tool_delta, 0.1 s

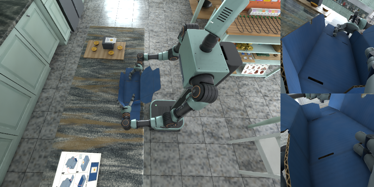R -9 998 658, -19 18 -97, -95 20 22, 93, tips 0 -56 145, 12 55 147, -12 54 147. L -90 965 441, -9 15 98, 91 -39 14, 126, tips 0 75 145, 12 -74 147, -12 -75 146. Base. Camera 1910, 3 89 45, 100 -3 0

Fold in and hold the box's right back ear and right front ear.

R488504503500498505505t500505501i500500500m500520496 L499512496494500513500t500499500i500500500m500500500 B500500500
